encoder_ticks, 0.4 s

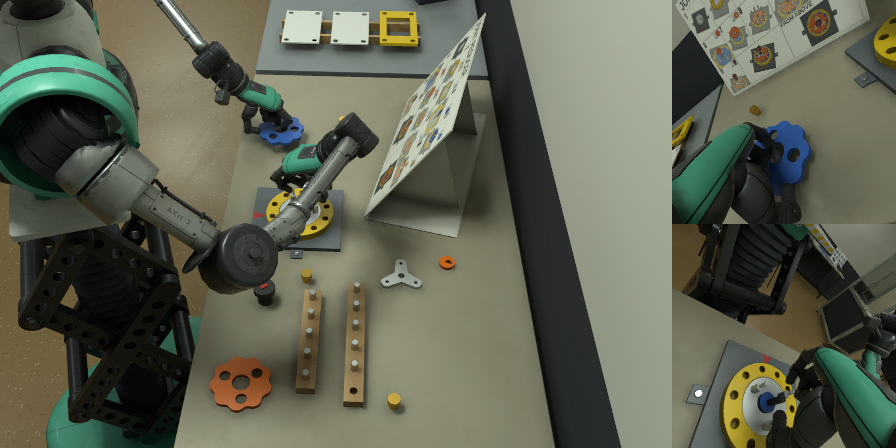R joints 43 26 -52 87 87 -95 -96, 381 -45 78, 3 11 -99, -77 63 5, 21, tips 16 22 107, 17 72 108, 6 44 74, -10 41 66, -22 39 59. L joints 73 73 -115 123 15 -42 79, 377 236 21, 0 0 -100, -98 18 0, 16, tips 17 -25 107, 17 -68 108, 6 -45 63, -10 -42 56, -22 -41 51. Torso joints 364. Base. Camera 141 -1041 1051, 21 67 -72, 95 -30 0
2536,2347,1455,3033,3040,970,961,21,16,22,107,17,72,108,6,44,74,-10,41,66,-22,39,59,2877,2876,740,3445,2218,1570,2945,16,17,-25,107,17,-68,108,6,-45,63,-10,-42,56,-22,-41,51,364,0,0,2048

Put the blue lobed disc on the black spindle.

2525,2492,1507,3091,3119,921,903,21,16,22,107,17,72,108,6,44,74,-10,41,66,-21,39,59,2890,2781,754,3494,2232,1443,2999,1,18,-42,100,20,-51,100,6,-45,63,-10,-42,56,-21,-41,52,363,0,0,2048
